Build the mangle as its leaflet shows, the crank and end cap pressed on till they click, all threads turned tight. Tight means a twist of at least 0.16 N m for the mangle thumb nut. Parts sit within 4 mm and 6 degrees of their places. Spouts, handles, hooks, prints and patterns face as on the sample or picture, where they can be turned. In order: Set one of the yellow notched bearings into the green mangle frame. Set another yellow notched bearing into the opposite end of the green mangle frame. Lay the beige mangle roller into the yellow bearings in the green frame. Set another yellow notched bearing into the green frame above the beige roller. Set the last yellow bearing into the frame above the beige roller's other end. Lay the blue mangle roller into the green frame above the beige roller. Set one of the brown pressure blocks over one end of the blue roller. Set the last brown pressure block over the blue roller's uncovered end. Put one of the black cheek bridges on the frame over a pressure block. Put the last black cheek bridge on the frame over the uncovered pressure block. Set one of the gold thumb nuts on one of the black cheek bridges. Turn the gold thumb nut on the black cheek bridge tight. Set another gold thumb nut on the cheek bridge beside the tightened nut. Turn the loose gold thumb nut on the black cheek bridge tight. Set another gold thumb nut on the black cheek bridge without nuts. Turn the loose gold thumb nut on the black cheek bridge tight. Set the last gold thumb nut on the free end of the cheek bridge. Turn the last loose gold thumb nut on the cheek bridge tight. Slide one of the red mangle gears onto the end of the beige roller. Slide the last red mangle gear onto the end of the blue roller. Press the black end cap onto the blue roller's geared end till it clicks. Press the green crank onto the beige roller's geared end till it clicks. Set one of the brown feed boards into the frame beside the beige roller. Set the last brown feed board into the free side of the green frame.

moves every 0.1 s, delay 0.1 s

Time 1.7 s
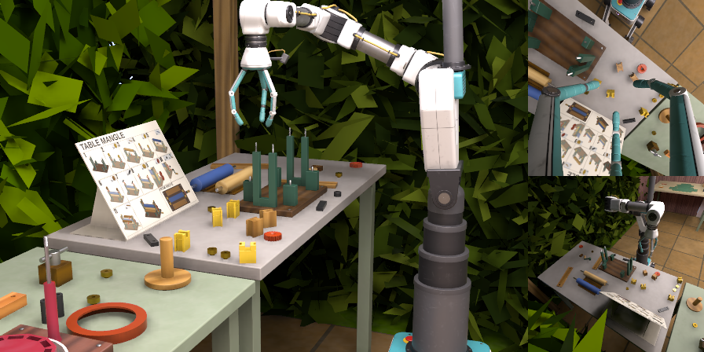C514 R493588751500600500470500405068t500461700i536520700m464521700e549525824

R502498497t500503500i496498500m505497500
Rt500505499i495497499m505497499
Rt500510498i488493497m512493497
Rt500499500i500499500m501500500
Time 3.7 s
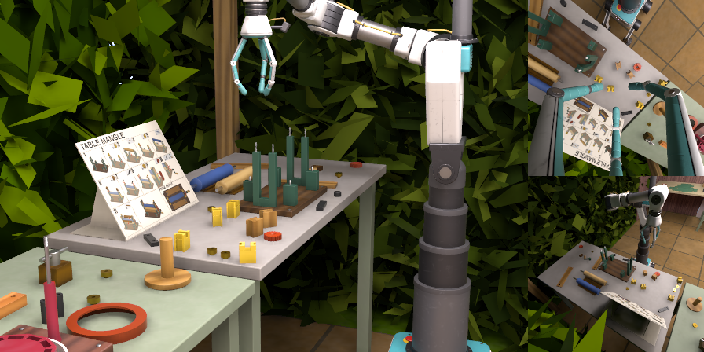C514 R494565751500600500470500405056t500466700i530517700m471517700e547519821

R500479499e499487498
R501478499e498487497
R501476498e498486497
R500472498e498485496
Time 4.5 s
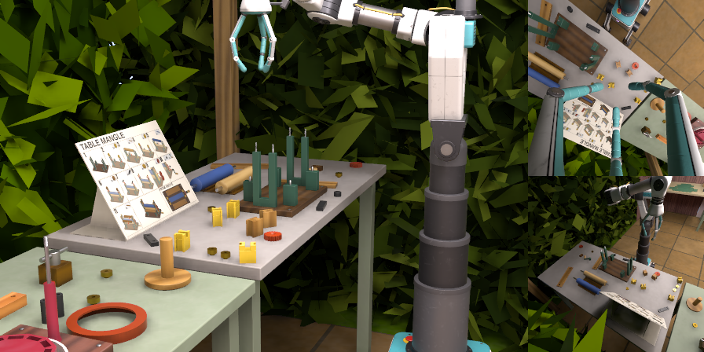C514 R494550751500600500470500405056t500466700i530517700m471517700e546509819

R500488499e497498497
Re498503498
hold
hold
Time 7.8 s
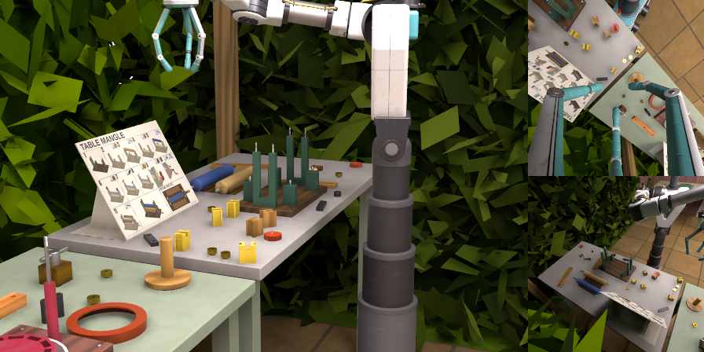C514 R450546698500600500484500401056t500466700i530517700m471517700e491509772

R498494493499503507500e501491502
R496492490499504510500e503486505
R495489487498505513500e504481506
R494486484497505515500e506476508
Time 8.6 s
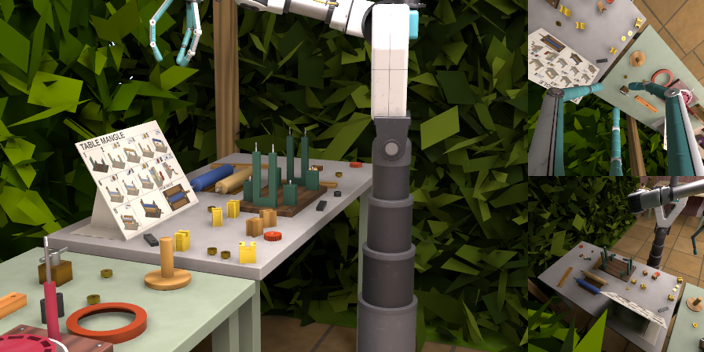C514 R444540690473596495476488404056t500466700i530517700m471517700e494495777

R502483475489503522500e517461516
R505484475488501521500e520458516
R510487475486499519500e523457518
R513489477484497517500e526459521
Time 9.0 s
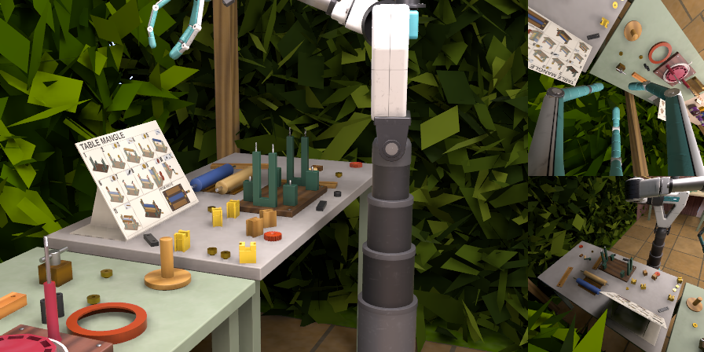C514 R443533681448584483479468408056t500466700i530517700m471517700e500482782

R514491479481496515500e527462524
R514490481477495512500e527469528
R512486481473493510500e524478532
R510480481470491507500e520489536
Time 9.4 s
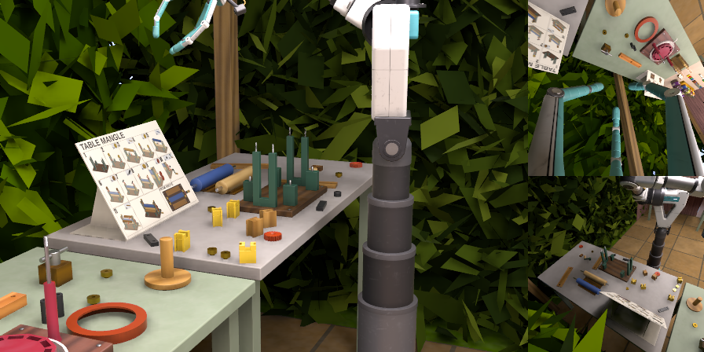C514 R446529674437570466488448415056t500466700i530517700m471517700e509470790

R508475483469489505500e514502538
R508473486469487503500e508513540
R510475490472486502500e504520540
R513480493476484501500e502525538
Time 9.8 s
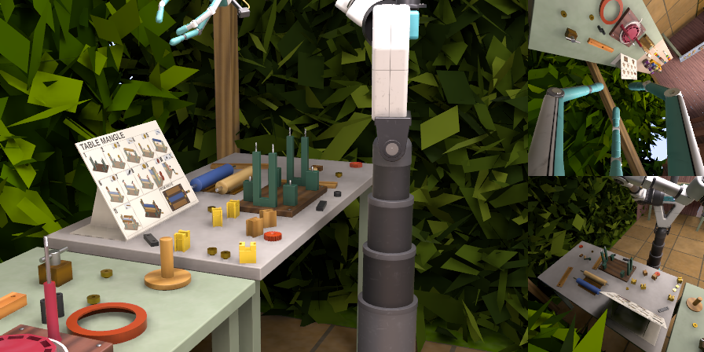C514 R448520667439550438500422437056t500466700i530517700m471517700e513471802

R518487496480482501500e501528536
R523494497485479502500e499531533
R528502499491477505500e498533529
R530510499497475508500e496534525
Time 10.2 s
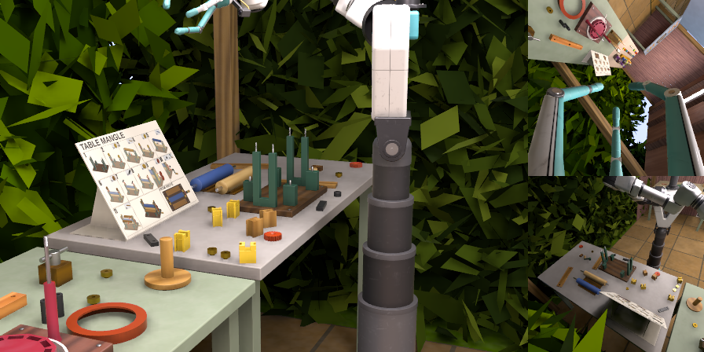C514 R455515665454533418512410457056t500466700i530517700m471517700e513480812

R531517498502473512500e494535519
R529524498506472516500e491536513
R524532499510472520500e489536509
R518540502514473524500e487537504
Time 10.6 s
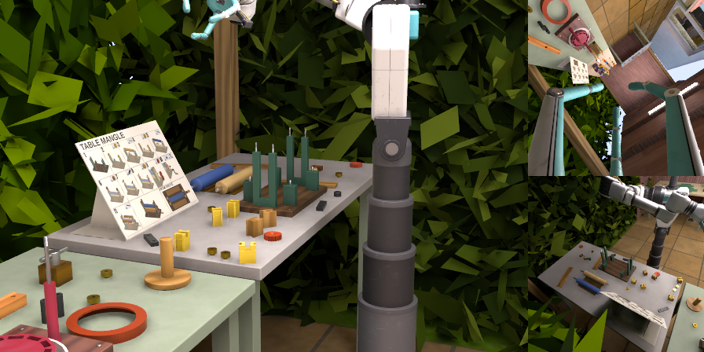C514 R466520664475530408536414463056t500466700i530517700m471517700e511490816

R510548505517475526500e487536502
R502554509519476526500e487536500
R495559514520479526500e488536498
R489561518521481524500e489535497
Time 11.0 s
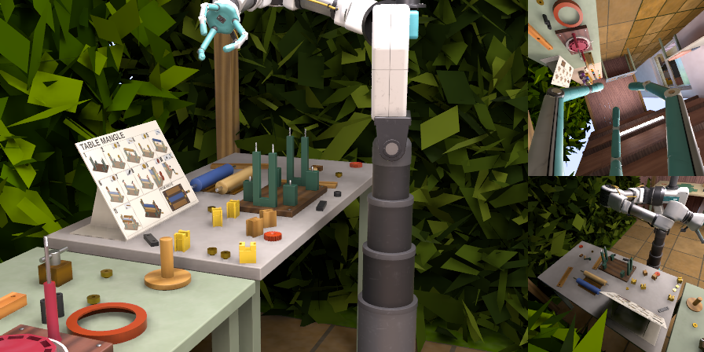C514 R470536667491541409568436464056t500466700i530517700m471517700e506501816

R483563522522483523500e490534496
R479563526522486520500e492532497
R476562529522488518500e493530496
R474559531522490516500e495526498
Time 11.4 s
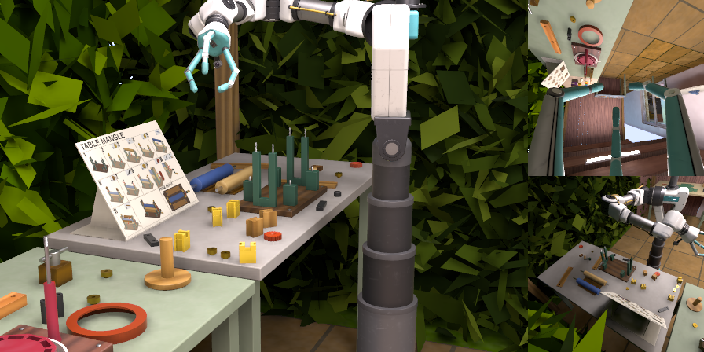C514 R464558675494560420587464467056t500466700i530517700m471517700e503512815

R474555532521492514500e495523495
R475549531520494512500e496522496
R477544530518495510500e497519497
R479538528516496508500e497517497
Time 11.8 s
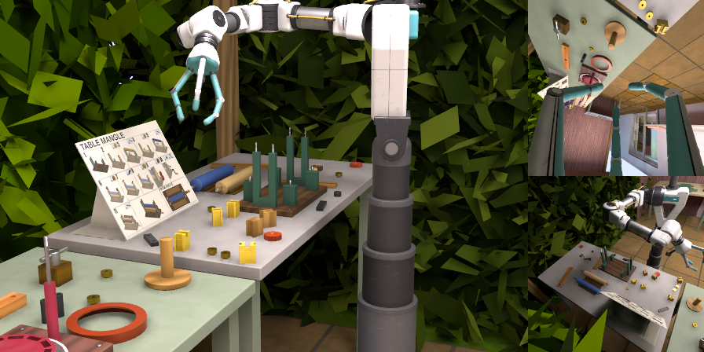C514 R455578687491575434594486470056t500466700i530517700m471517700e502520813

R482532525514497506500e498514497
R485526521512498505500e498512497
R489519516509499504500e500509500
R493513511506500503500e500507500
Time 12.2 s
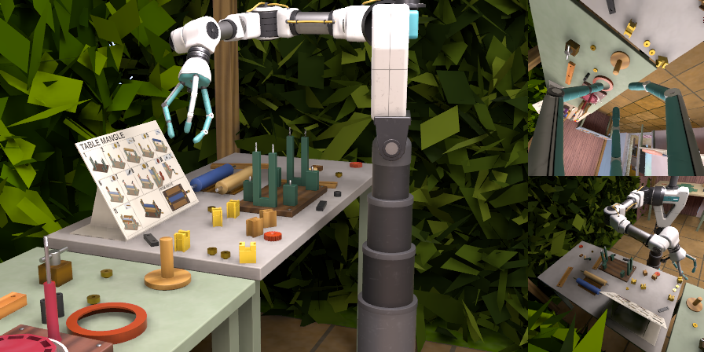C514 R449589696487583446596497472056t500466700i530517700m471517700e501524812

R496507506504500501500
hold
R500501500
hold
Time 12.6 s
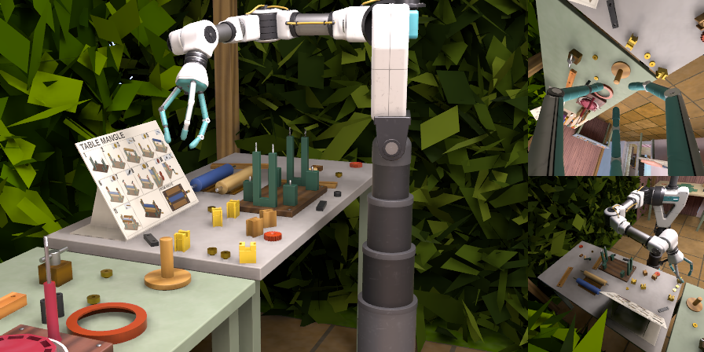C514 R447592699486585450596500473056t500466700i530517700m471517700e501525812

hold
hold
R501497498
R501496498
R501503498
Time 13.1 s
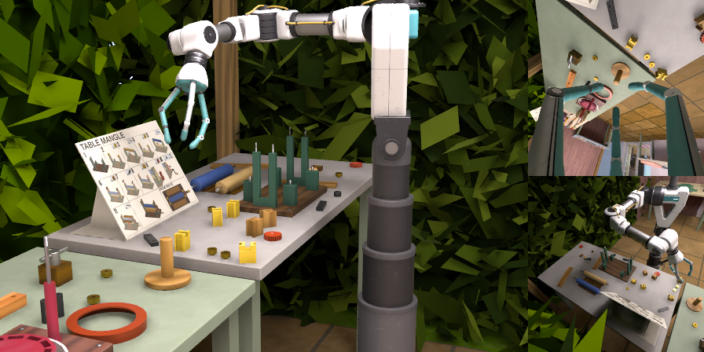C514 R447592699486585450596500473056t500466700i530517700m471517700e501524812

R501515499
R501534499
R501549499
R501561499
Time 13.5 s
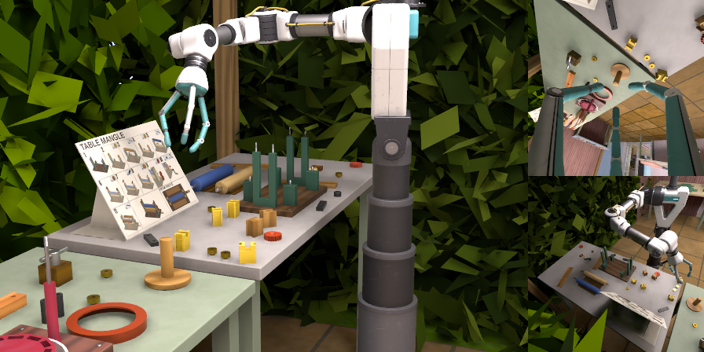C514 R447598699486585450596499473056t500466700i530517700m471517700e501529812

R501568499
R501570499
R501571500
R501569500
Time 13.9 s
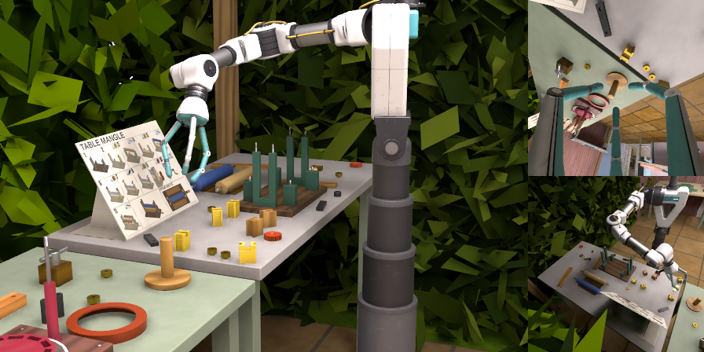C514 R447620699486585450596499473056t500466700i530517700m471517700e501542810

R501567500e505536491
R502557499
R501544499
R501527499
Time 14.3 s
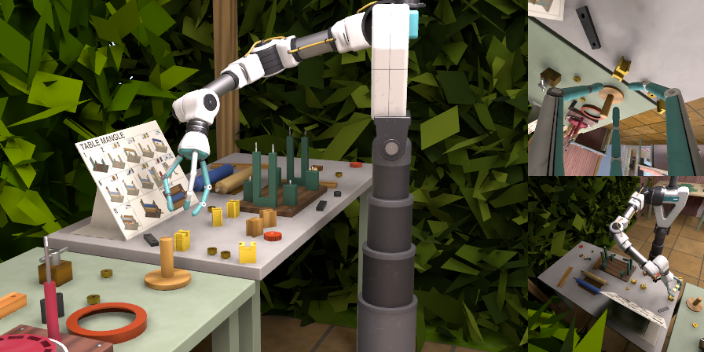C514 R447641699487585450596499473056t500466700i530517700m471517700e503552806

R501514499
hold
hold
hold
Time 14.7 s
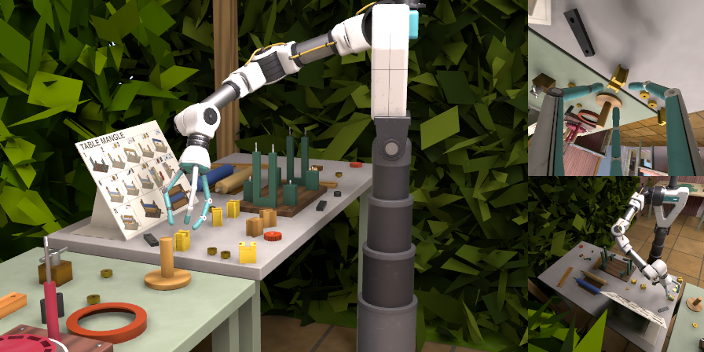C514 R447646699486585450596499473056t500466700i530517700m471517700e503555805

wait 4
R500504499
R500510499
R500518498
R501522498
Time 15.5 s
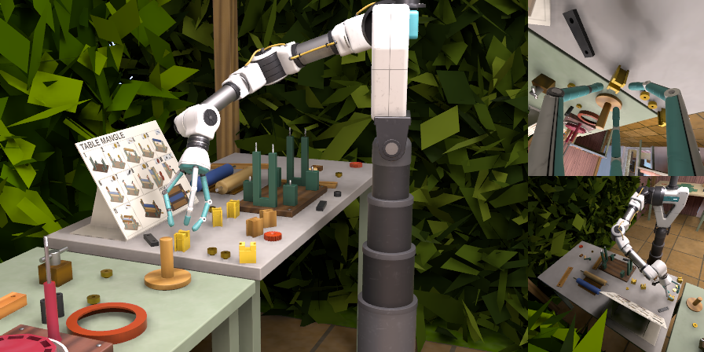C514 R447648699486585450596499473056t500466700i530517700m471517700e503556805

R501522499
R501519499
R501511500
R501505499
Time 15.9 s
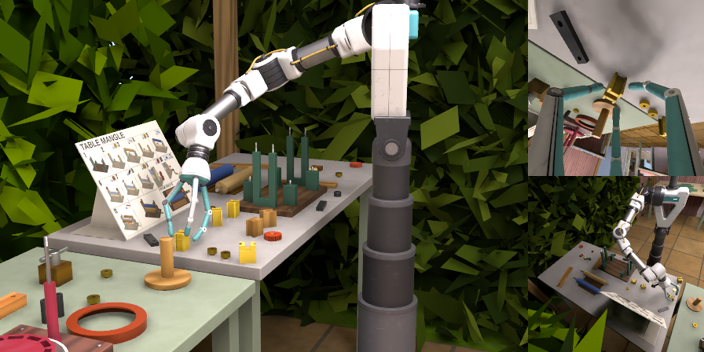C514 R447655699486585450596499473056t500466700i530517700m471517700e504561803

hold
Rt500503500i497499500m503498500
Rt500508500i492496500m507496500
Rt500512500i489494500m511494500
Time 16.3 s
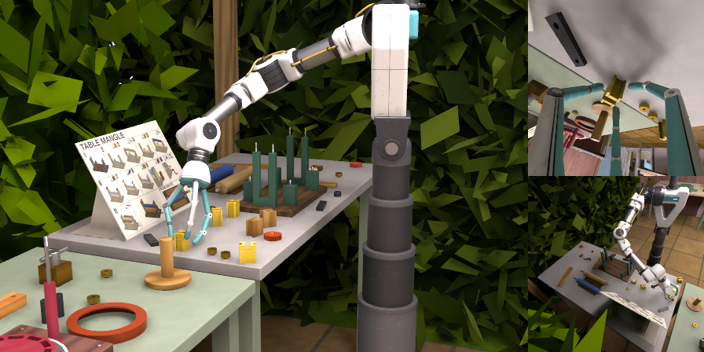C514 R447656699486585450596499473049t500469700i527516700m473515700e505561803

Rt500512500i489494500m511494500
Rt500503499i496498499m504497499
Rt500506498i493495497m507495497
Rt500509496i489492495m511492495
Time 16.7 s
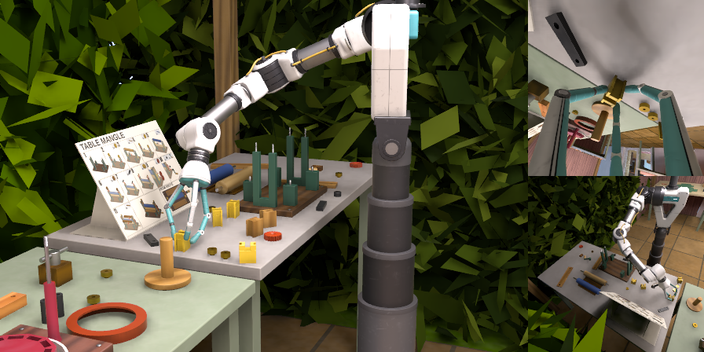C514 R447656699486585450596500473035t500475699i520512699m480512699e505561803

Ri491493496m510493496
Rt500511497i491493497m510492497
Ri492493498
Rt500510498m509492497
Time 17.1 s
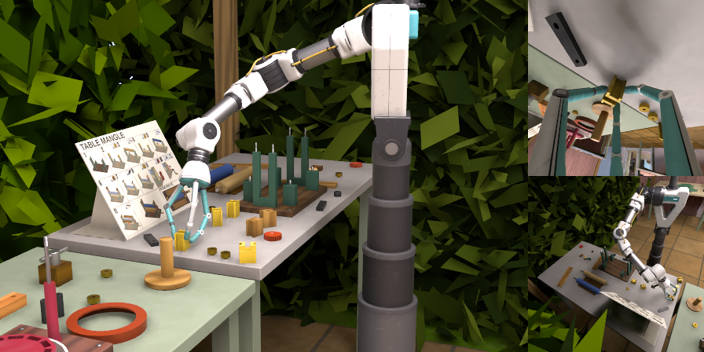C514 R447656699486585450596499473032t500476699i518512698m482512699e504561803

R501499499
hold
R501496499
R501490500i492492497m508491497
R505482507501498501500
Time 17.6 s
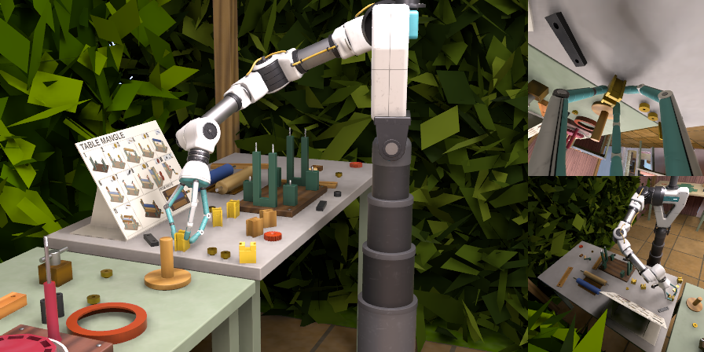C514 R447656699486585450596499473032t500476699i518511699m482512699e504560803

R511474519502496501500
R518469533503493501500
R522464544503491500500
R526463550503489500500
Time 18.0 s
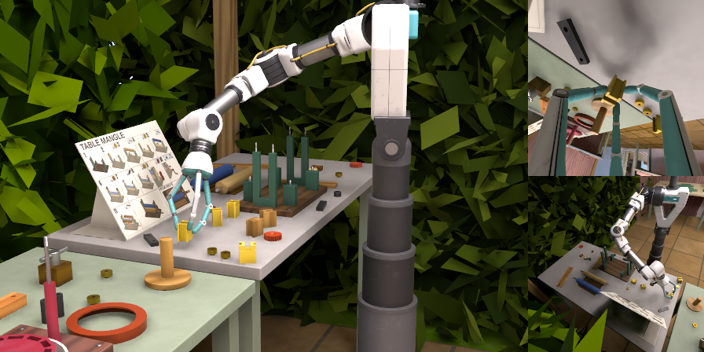C514 R450648706487586451597501477033t500475699i518511699m481511699e507554813

R527461552503488500500
R528462553504488500500i493492497m507491497
R528461552504488500500
R528462553504488499500
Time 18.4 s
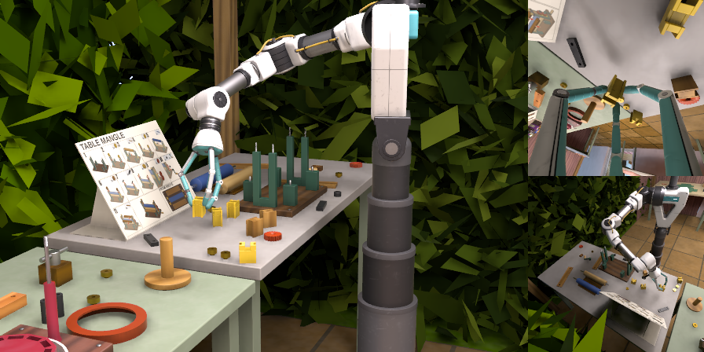C514 R459636723493588453599503490033t500475699i518511699m481511699e515545828

R528462552503488499500e533476539
R527462553503488499500e535477537
R527462552502488499500i494492497e537478535
R527462552502487499500e539480533
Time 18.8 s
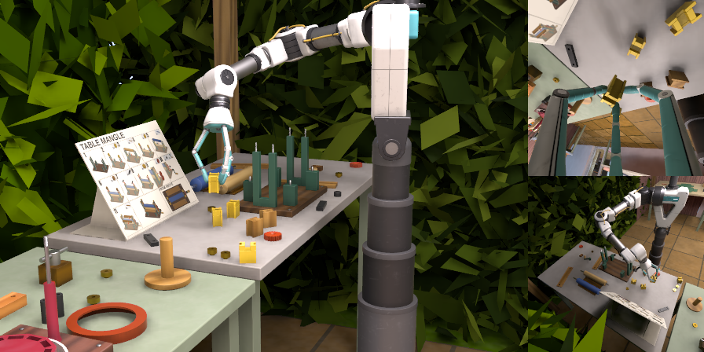C514 R468624742499590456600503503033t500475699i518511699m481511699e526538841

R528462552502487499500e539479530
R528462553502487499500
R528463553502487499500i495492498m507491497
R529464553502486499500
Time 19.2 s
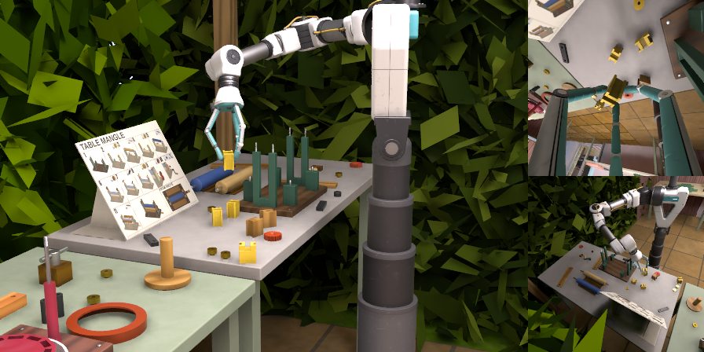C514 R477612760506590458599502517033t500475699i518511698m481511699e539531851

R529466554502484499500
R530467554502482499500
R531470554502480498500
R532473555501479498500
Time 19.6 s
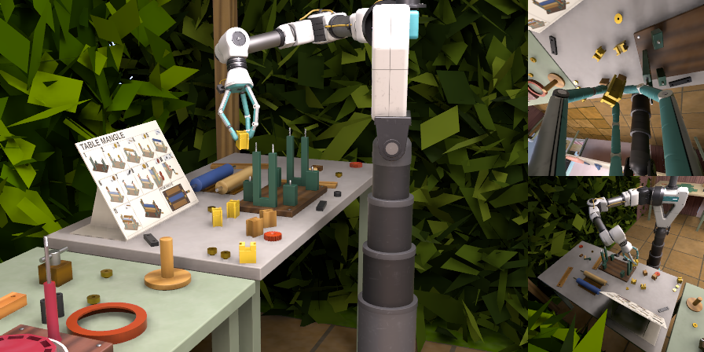C514 R488600780515591462593501537033t500475699i519510699m481511699e551527857

R532477556501477497500
R533483557500477497500
R534489558500477497500e528495508
R534495558499478497500e529496507
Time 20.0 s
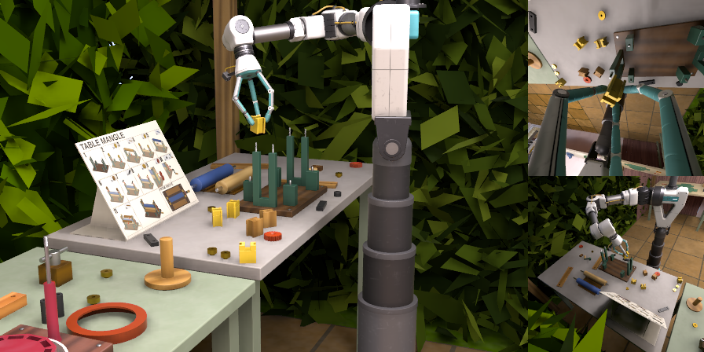C514 R497594797525591466582499557033t500475699i519510699m481511699e561525860

R534500559498479497500e528498506
R534505559498480497500e527499506
R534510560498481496500
R534512560498481496500
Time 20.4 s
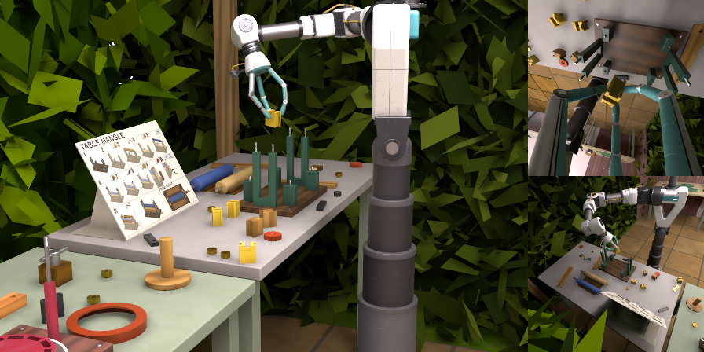C514 R509595818535589471567498574033t500475699i519510699m481511699e570525862

R533512559497481496500
R532513557496482496500
R531515554496484496500
R526519544497487497500
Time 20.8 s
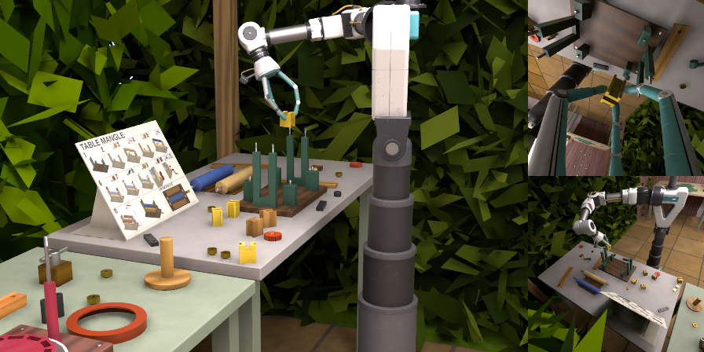C514 R519599838544586476550499587033t500475699i519510699m481511699e577526863

R518523530498491498500
R510521515500494499500
R504515505
hold
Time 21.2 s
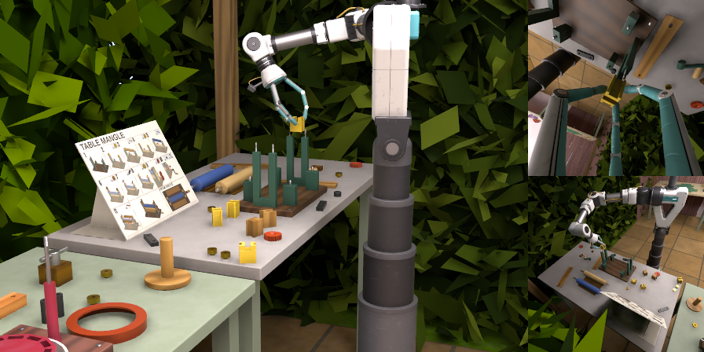C514 R525606848549585478541500591033t500475699i519510699m481511699e578527863

hold
hold
Rt500512497i496492499m506491498
hold
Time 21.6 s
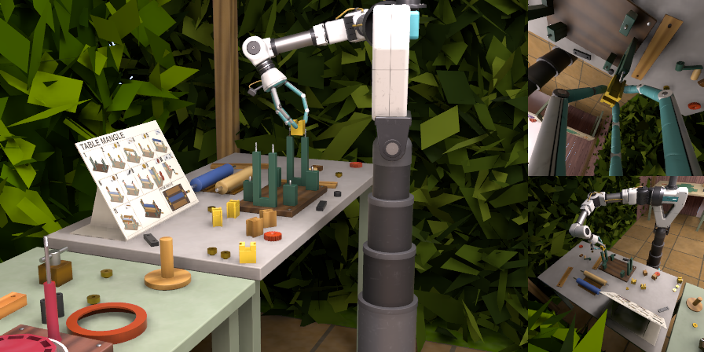C514 R525608849549585479540500592033t500475699i519510699m481511699e578527863

hold
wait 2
R501499499
R501499499500500501500
R502499498501500503500
